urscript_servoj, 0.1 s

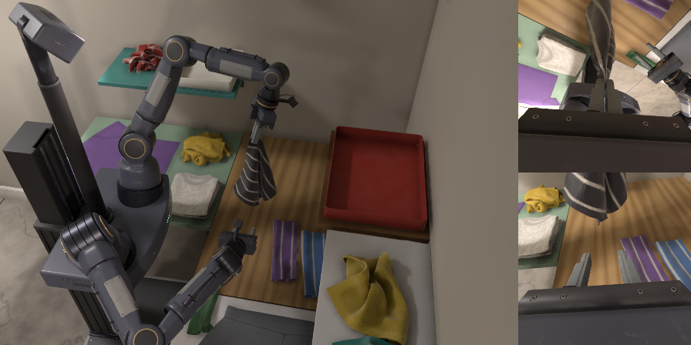R joints 48 92 71 107 -69 36 -45, 448 41 920, 6 89 -45, 100 -6 1, 41. L joints 13 27 24 73 -15 100 36, 455 223 1160, -27 -21 -94, 40 -91 9, 3. Torso joints 565. Base. Camera 681 -927 2154, -13 70 -70, 99 16 -2
servoj([0.8343, 1.6074, 1.2473, 1.8639, -1.1988, 0.6321, -0.7849]) # right
rq_move(161) # right
servoj([0.2260, 0.4664, 0.4262, 1.2693, -0.2616, 1.7374, 0.6289]) # left
rq_move(249) # left
set_torso([0.565])
set_base([0.000, 0.000, 0.0000])

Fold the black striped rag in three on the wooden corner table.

servoj([0.2386, 0.4609, 0.4037, 1.2710, -0.1986, 1.7177, 0.7342]) # left
rq_move(245) # left
set_base([0.000, 0.000, -0.0001])
